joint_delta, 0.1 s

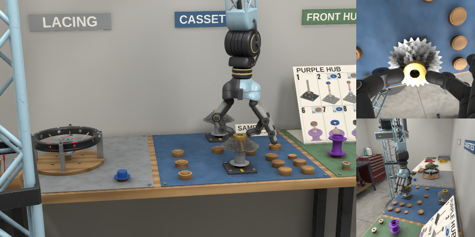R joints -27 69 1 104 -6 7 64, 569 269 112, -1 1 -100, 86 -51 -1, 35, tips 0 -31 159, 30 100 174, 0 27 160, -30 100 174. Torso joints 927. Base. Camera -48 -920 489, 32 92 -24, 94 -33 -2

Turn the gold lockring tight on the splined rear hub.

R481500480501638501640485t500514493i500497501m500479490r500497501 B500500500
